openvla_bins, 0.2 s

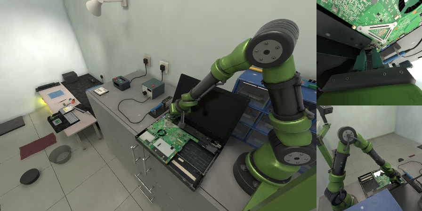R 86 54 752, -19 36 91, -98 1 -21, 21. Camera 557, 0 -77 -63

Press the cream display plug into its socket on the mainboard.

128 128 128 128 128 128 49
